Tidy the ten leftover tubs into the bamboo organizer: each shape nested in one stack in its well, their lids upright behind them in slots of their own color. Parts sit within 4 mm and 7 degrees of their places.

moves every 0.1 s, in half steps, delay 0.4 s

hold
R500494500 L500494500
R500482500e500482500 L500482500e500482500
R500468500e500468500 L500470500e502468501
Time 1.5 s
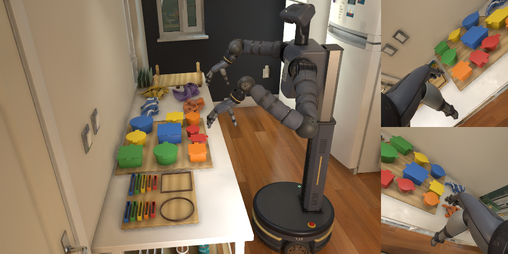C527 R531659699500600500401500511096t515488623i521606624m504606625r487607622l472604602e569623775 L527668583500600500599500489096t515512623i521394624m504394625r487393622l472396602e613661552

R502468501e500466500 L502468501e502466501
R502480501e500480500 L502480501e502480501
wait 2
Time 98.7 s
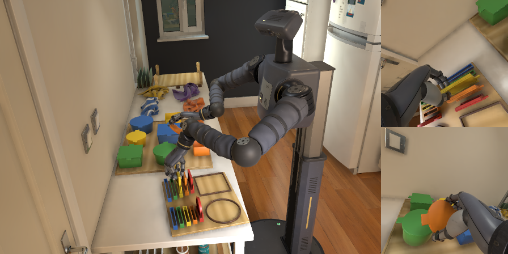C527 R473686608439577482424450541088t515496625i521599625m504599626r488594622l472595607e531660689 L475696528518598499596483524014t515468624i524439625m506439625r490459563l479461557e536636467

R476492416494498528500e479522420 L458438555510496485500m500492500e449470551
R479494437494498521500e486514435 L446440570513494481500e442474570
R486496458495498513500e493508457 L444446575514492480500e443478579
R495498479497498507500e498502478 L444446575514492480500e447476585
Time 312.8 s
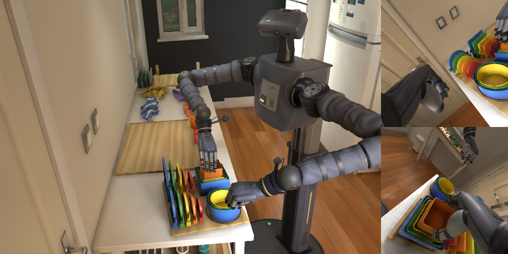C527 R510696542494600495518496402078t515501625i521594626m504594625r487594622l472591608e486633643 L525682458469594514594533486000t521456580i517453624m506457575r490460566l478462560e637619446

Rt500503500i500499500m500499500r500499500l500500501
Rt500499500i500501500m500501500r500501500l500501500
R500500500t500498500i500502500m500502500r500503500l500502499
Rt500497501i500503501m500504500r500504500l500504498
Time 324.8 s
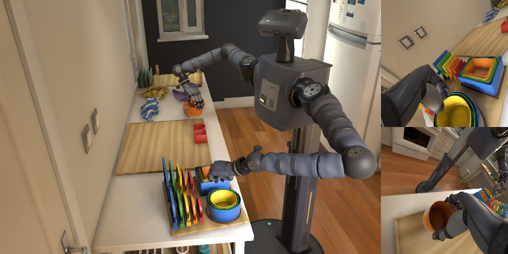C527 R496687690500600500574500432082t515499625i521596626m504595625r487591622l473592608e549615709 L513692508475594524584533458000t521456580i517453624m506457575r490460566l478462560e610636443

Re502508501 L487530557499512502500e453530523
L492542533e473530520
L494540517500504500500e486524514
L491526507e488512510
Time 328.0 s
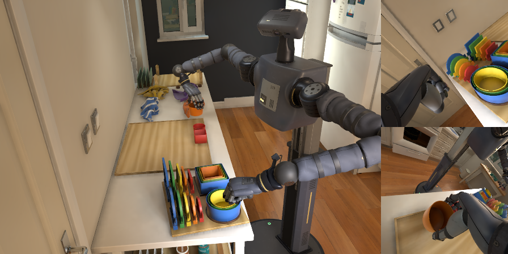C527 R496687690500600500574500432082t515499625i521596626m504595625r487591622l473592608e549616709 L524681461469594515593533485000t521456580i517453624m506457575r490460566l478462560e636619446

L500500500
R500500496
R491500473
R480498446
R468498420
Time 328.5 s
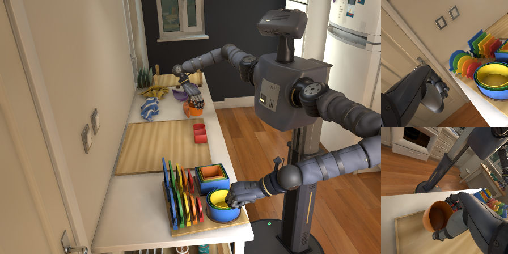C527 R496687690500600500574500432082t515499625i521596626m504595625r487591622l473592608e549616709 L525682458469594514593533487000t521456580i517453624m506457575r490460566l478462560e637619446

R463498405501502498500
R461498398
R464498397t499510501i500493501
R468500396499502502500
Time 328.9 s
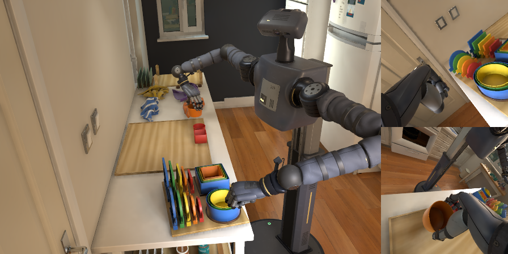C527 R494687684500600500574500432082t515499625i521596626m504595625r487591622l473592608e547616708 L525682458469594514593533487000t521456580i517453624m506457575r490460566l478462560e637619446

R473498394
R482498393497502501500
R488498393498502499500
R497498392
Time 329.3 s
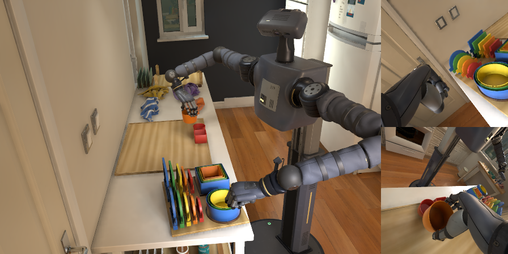C527 R486687662501600501573500432082t515499625i521596626m504595625r487591622l473592608e534619704 L525682458469594514593533487000t521456580i517453624m506457575r490460566l478462560e637619446

R504498391499502502500
R512498393e453502465
R520498394498502499500
R526496395498502499500t501510501
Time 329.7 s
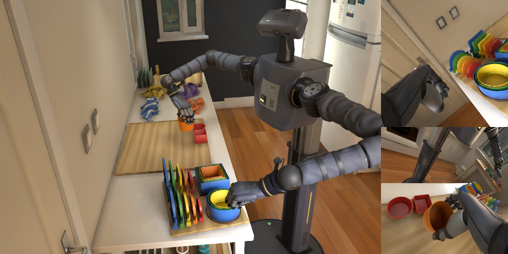C527 R482687639500600500572500431082t515499625i521596626m504595625r487591622l473592608e522621698 L525682458469594514593533487000t521456580i517453624m506457575r490460566l478462560e637619446

R530498396500502500500
R530498396e451504448
R532498397498502499500e453504444
R532498397497502501500e453508436
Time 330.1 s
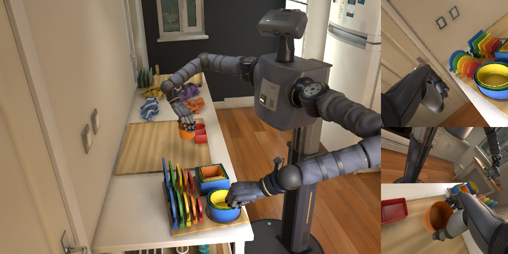C527 R484686615500600500571500430082t515499625i521596626m504595625r487591622l473592608e512623690 L525682458469594514593533487000t521456580i517453624m506457575r490460566l478462560e637619446

R532498397497502501500e454506429
R530498396500502500500e454502423
R530498396500502500500e458504418
R530498396e463502416
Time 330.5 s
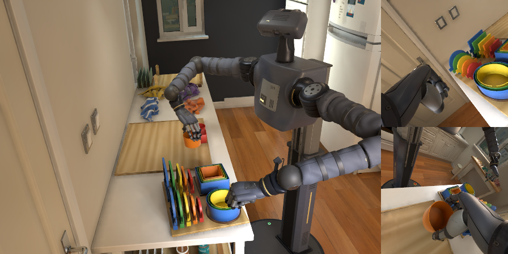C527 R491686592500600501570500429082t515499625i521596626m504595625r487591622l473592608e501624678 L525682458469594514593533487000t521456580i517453624m506457575r490460566l478462560e637619446

R530498396498502499500
R530498396498504499500
R532498397
R532498397499502502500e486498401
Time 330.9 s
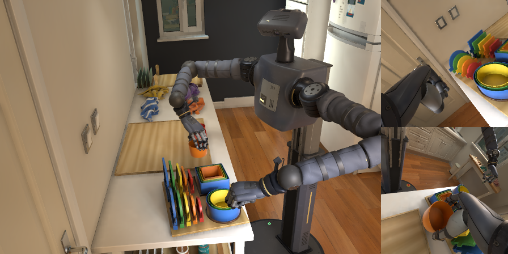C527 R498686570500600501569500428082t516499625i521596626m504595625r487591622l473592608e491625661 L525682458469594514593533487000t521456580i517453624m506457575r490460566l478462560e637619446

R530498396e492496395
R530498396497502501500e499496399
R532498397498502499500e507500402
R532496397e514502399
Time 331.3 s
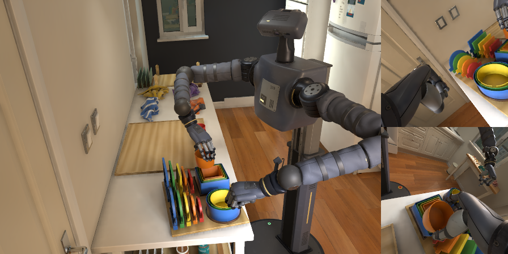C527 R505685547501600500568500427082t516499625i521596626m504595625r487591622l473592608e485627640 L525682458469594514593533487000t521456580i517453624m506457575r490460566l478462560e637619446

R532498397500502500500e522502401
R531498400e528502402
R528500408497502501500e532504409
R519510432497502501500
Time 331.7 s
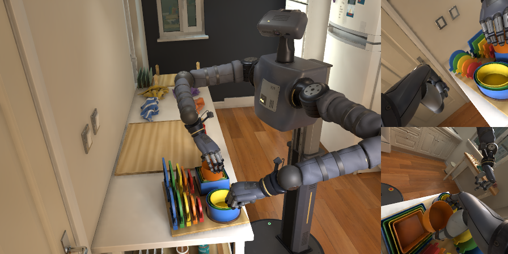C527 R512685524500600500567500426082t516499625i521596626m504595625r487591622l473592608e485626617 L525682458469594514593533487000t521456580i517453624m506457575r490460566l478462560e637619446

R510520463
R502516488
hold
hold
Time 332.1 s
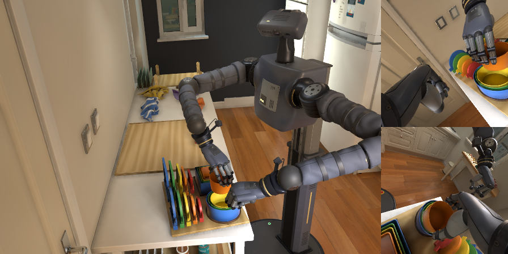C527 R518685502500600501566500425082t516499625i521596626m504595625r487591622l473592608e491627596 L525682458469594514593533487000t521456580i517453624m506457575r490460566l478462560e637619446

hold
R499508504495500502500
R495518507492500505500
R497530509491500507500
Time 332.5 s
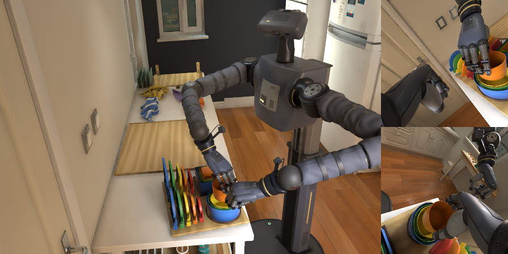C527 R520688497500600500566500425082t516499625i521596626m504595625r487591622l473592608e493629591 L525682458469594514593533487000t521456580i517453624m506457575r490460566l478462560e637619446

R502540507493500506500
R505542504495500507500
R506538502496500505500
R502530501497500503500
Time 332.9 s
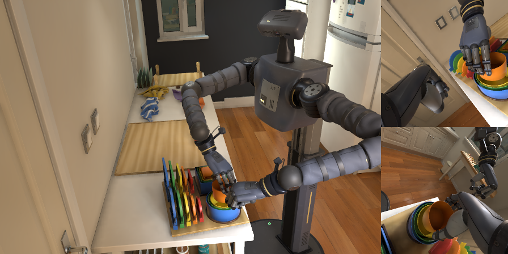C527 R519690497498600497566499425082t516499625i521596626m504595625r487591622l473592608e493630593 L525682458469594514593533487000t521456580i517453624m506457575r490460566l478462560e637619446

R499522502
R499512502e501498498
Rt500508501i500495501m500496500e500494500
Rt500503500i500498500m500499500
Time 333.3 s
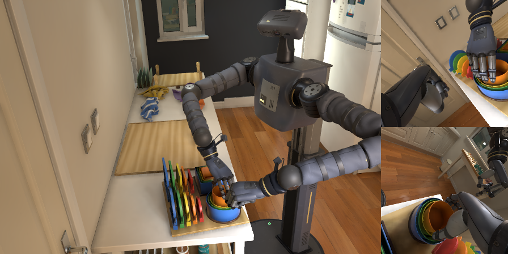C527 R520698498494600493566499425082t516499625i521596626m504595626r487591622l473592608e493634594 L525682458469594514593533487000t521456580i517453624m506457575r490460566l478462560e637619446

Rt500499500i500501500m500501500r500501500l500501500
Rt500498500i500502500m500502500r500503500l500502499
Rt500497500i500504500m500504500r500504500l500503499
Rt500497500i500504500m500504500r500504500l500505498
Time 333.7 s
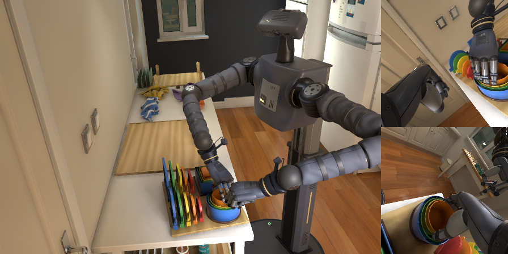C527 R520701498493599492566498425082t516499625i521596626m504595625r487591622l473592608e493635594 L525682458469594514593533487000t521456580i517453624m506457575r490460566l478462560e637619446

Rm500505500r500507500l499508497
Rt500498500r500508500l499508496
Rt500498500
hold
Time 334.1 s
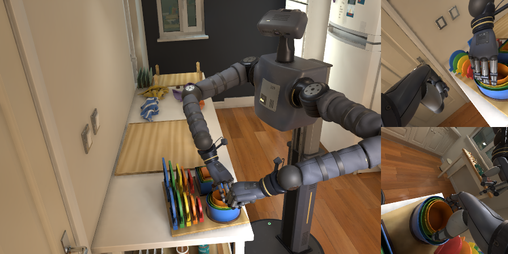C527 R520702498493599492566498425087t515496625i521599626m504597626r487593622l473592608e493635594 L525682458469594514593533487000t521456580i517453624m506457575r490460566l478462560e637619446

R500496500
R499472502503500497500
R499450508507498494500t500504500i500496500m500496500r500496500l500496502
R494454538507494494500t500505500i500495500
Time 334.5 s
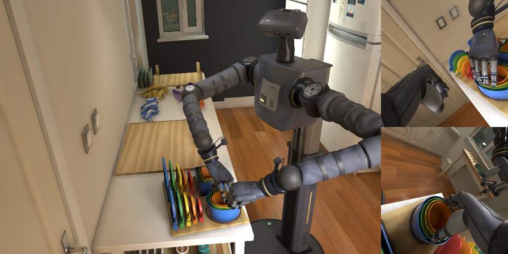C527 R520701498493599492566498425094t515493625i521602625m504602626r487602622l473599605e493635594 L525682458469594514593533487000t521456580i517453624m506457575r490460566l478462560e637619446

R489470575504488495500t500505500m500496500r500495500e473484560
R486488600503482497500t499504500i500496500m500496500r500495500e472494581
R486500608503480499500t499501500i499500500m500500499e476498587
R487506610503480499500t500505501i500498501m500499500
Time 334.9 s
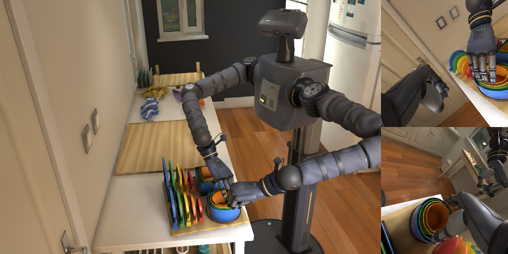C527 R520696499495600494566499425093t515493624i521601626m504601626r487602622l473599605e492633595 L525682458469594514593533487000t521456580i517453624m506457575r490460566l478462560e637619446

R487508608503480499500t500501500i500498500m500497500
R489508609503480499500t500504500i500498500m500498500
R487506610502480501500t500507500i500497500m500498500e498496591
R487506610502480501500t500499500i500500499m500499500e503494589
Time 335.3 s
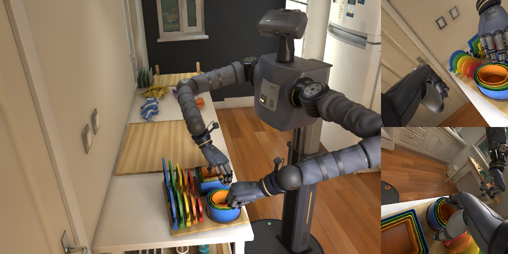C527 R517692518498600496574499433082t515498624i521595626m504596625r487595622l473596607e487631611 L525682458469594514593533487000t521456580i517453624m506457575r490460566l478462560e637619446

R487506610503480499500e510500589
R487508610503480499500e515498587
R487506610503480499500i500501500e519492586
R487508608503480499500e524496584
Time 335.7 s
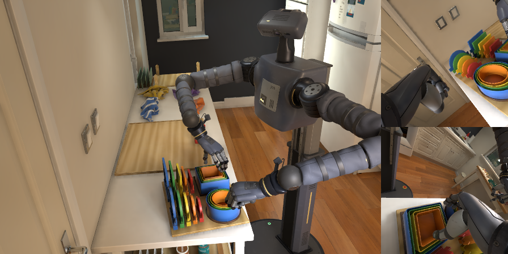C527 R514694542498600497583500445076t515503625i521594626m504595625r487595622l473596607e485631631 L525682458469594514593533487000t521456580i517453624m506457575r490460566l478462560e637619446

R487508608503480499500e529494583
R487508610502480501500e534492581
R487506610502480501500e538490576
R487506610503480499500e540488570
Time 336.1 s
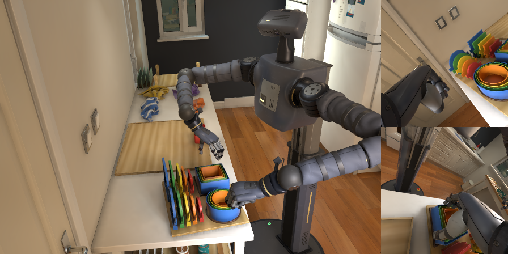C527 R511695566499600497591500458078t515500625i521594625m504594625r487595622l473596607e488630651 L525682458469594514593533487000t521456580i517453624m506457575r490460566l478462560e637619446

R485506610503480499500e543488567
R486506608503480499500e545486564
R487506608503480499500
R487506608502480501500 L500500500
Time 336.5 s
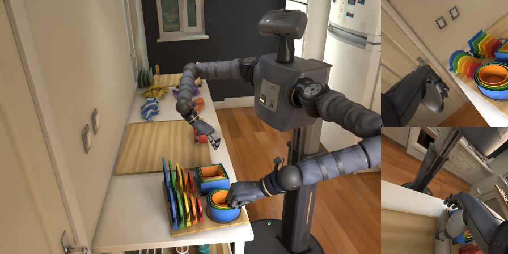C527 R508696590499600498596500472079t515500625i521594625m504594625r487595622l473596607e495629669 L525682458469594514593533487000t521456580i517453624m506457575r490460566l478462560e637619446

R486508608502480501500
R486508606504482501500
R486506600504482501500
R488504579503486499500
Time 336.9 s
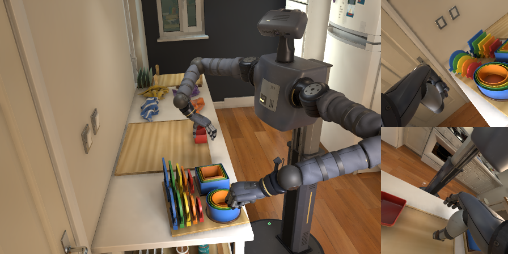C527 R505697613500600498599500486079t515500625i521594625m504594625r487595622l473596607e505626683 L525682458469594514593533487000t521456580i517453624m506457575r490460566l478462560e637619446

R492504555503490499500
R496502528
hold
hold
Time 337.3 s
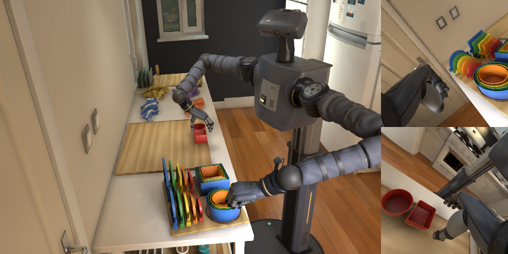C527 R502698636500600499600500501079t515500625i521594625m504594625r487595622l473596607e517624694 L525682458469594514593533487000t521456580i517453624m506457575r490460566l478462560e637619446

hold
R498514499
R500528500
R501534498
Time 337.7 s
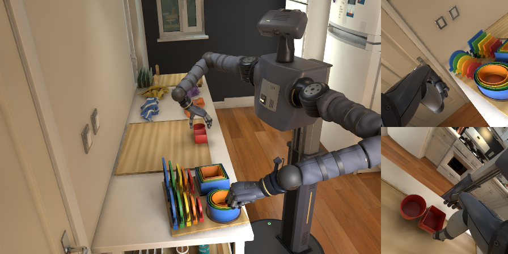C527 R501699644500600500600500505079t515500625i521594625m504594625r487595622l473596607e520623696 L525682458469594514593533487000t521456580i517453624m506457575r490460566l478462560e637619446

R500534500
R500530500
R500524500
R500514500
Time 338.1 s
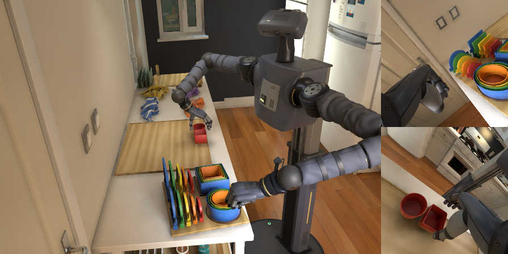C527 R501702643500600500600500505079t515500625i521594625m504594625r487595622l473596607e519624696 L525682458469594514593533487000t521456580i517453624m506457575r490460566l478462560e637619446

hold
hold
Rt500502500i500495500m500496500r500496500l500496501
Rt500510500i500488500m500488500r500488500l500489502
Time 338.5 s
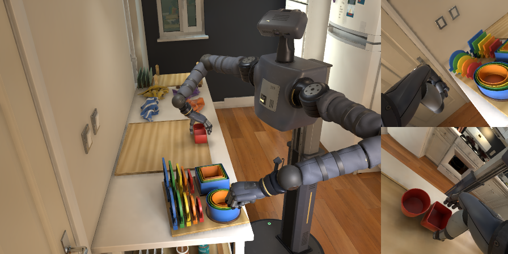C527 R501708643500600500600500505079t515500625i521594625m504594625r487595622l473596607e517626694 L525682458469594514593533487000t521456580i517453624m506457575r490460566l478462560e637619446

Rm500489500l500491502
Rt500509499i500494500m500495500r500495500l500494501
Rt500500499i500499500m500501500l500496500
Rt500506500i500497500m500500499
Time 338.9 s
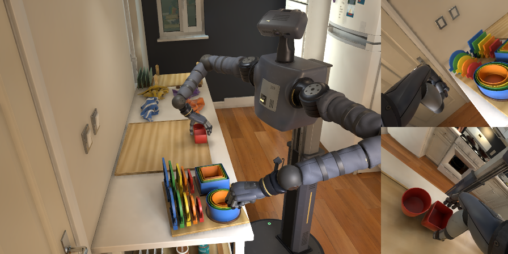C527 R501709643500600500600500505075t515501625i521591625m504592625r487592622l473593608e517626694 L525682458469594514593533487000t521456580i517453624m506457575r490460566l478462560e637619446

Rt500511500i500494500m500497499r500499500
Rt500513501
Rt500514500i500491500m500494500l499499500
Rl500498500
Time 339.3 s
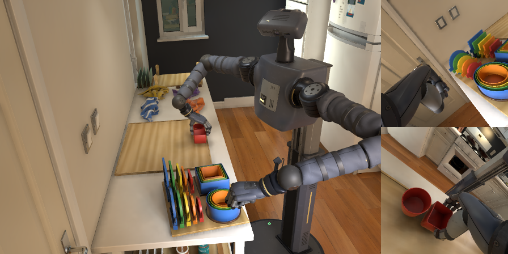C527 R501709643500600500600500505066t515505624i521585625m504586625r487585622l473583609e517626694 L525682458469594514593533487000t521456580i517453624m506457575r490460566l478462560e637619446

hold
Rr500498500
hold
hold
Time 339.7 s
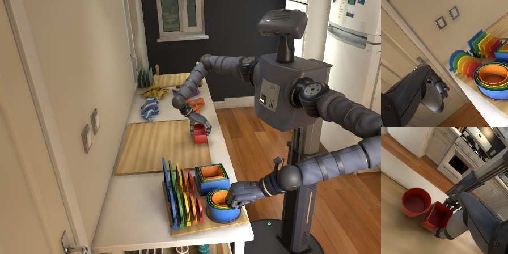C527 R501709643500600500600500505063t515506625i521585625m504585625r487585622l473582609e517626694 L525682458469594514593533487000t521456580i517453624m506457575r490460566l478462560e637619446

R500472500
R500444500
R502424501
R502418494
R503428469500498500500e493486497
R505446442e469488480
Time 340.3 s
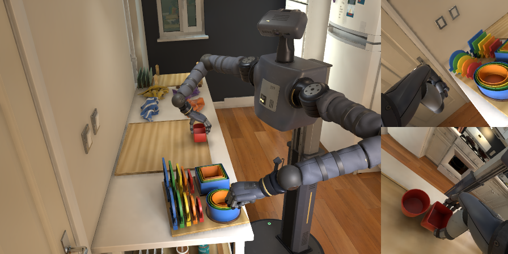C527 R501705643500600500600500505063t515506625i521584625m504585625r487585622l473581609e518625695 L525682458469594514593533487000t521456580i517453624m506457575r490460566l478462560e637619446

R506470415500496500500
R508490398500496500500
R510498393500496500500
R511498395500496500500
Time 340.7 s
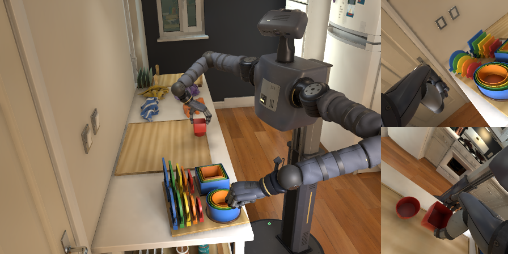C527 R502689639500600500600500506063t515506625i521584625m504585625r487585622l473581609e520622696 L525682458469594514593533487000t521456580i517453624m506457575r490460566l478462560e637619446

R511496395498496499500e436506421
R509496395498496499500e440506414
R509496395500496500500e445508407
R511498395500496500500e452506405
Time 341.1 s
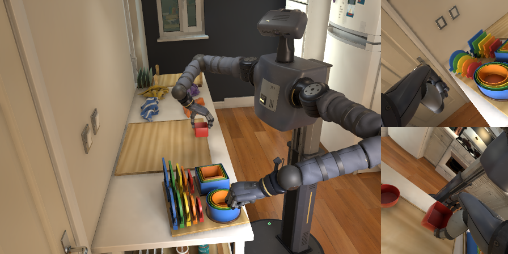C527 R504686617500600500600500509063t515506625i521584625m504585625r487585622l473581609e506623685 L525682458469594514593533487000t521456580i517453624m506457575r490460566l478462560e637619446

R509498395498496499500e460508402
R509496395498496499500e467506400
R511496395497496501500e474508397
R511496395499496502500e481504395
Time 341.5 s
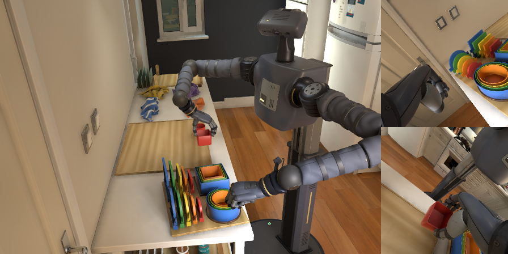C527 R506686594500600501599500512063t515506625i521584625m504585625r487585622l473581609e493624666 L525682458469594514594533487000t521456580i517453624m506457575r490460566l478462560e637619446

R509496395500496500500e489502398
R509496397498496499500e497504394
R510498399497496501500e503502399
R510500405497496501500e510504405
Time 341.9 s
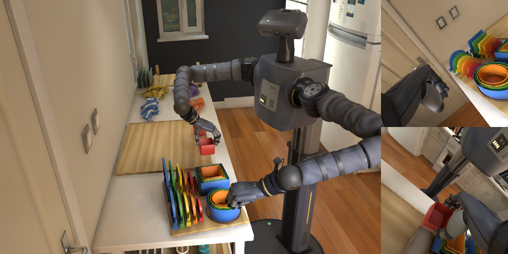C527 R508685571500600500599500515063t515506625i521584625m504585625r487585622l473581609e486626643 L525682458469594514593533487000t521456580i517453624m506457575r490460566l478462560e637619446

R508508433e511510430
R505518463e508510460
R500516487e504506484
hold
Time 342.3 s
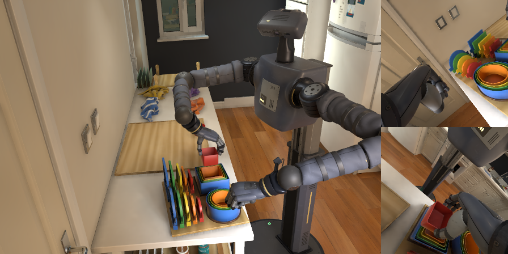C527 R510685549500600500598500518063t515506625i521584625m504585625r487585622l473581609e485627620 L525682458469594514593533487000t521456580i517453624m506457575r490460566l478462560e637619446

hold
hold
R501520503499498497500
R503540503498498495500
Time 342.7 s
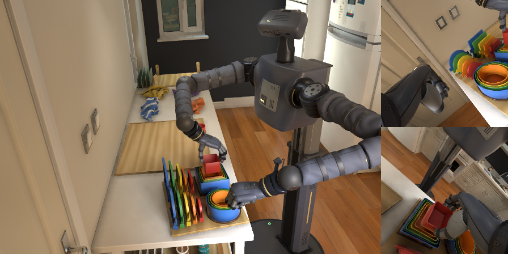C527 R511687541500600500598500519063t515506625i521584625m504585625r487585622l473581609e487628609 L525682458469594514593533487000t521456580i517453624m506457575r490460566l478462560e637619446

R502552507495500496500
R497550507492500499500
R498540506494500500500
R499528502
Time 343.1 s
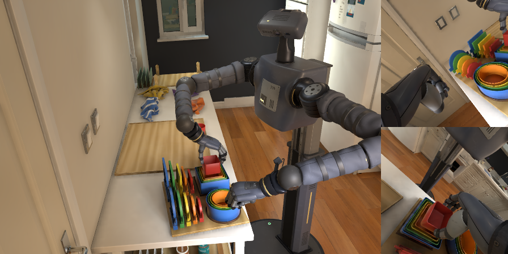C527 R512690541501600499598499520063t515506625i521584625m504585625r487585622l473581609e487629610 L525682458469594514593533487000t521456580i517453624m506457575r490460566l478462560e637619446

R500514500
Rt499510500i500494500m500497500
Rt500504500i500498500m500499500r500499500
Rt500499500i500501500m500501500r500501500l500501500
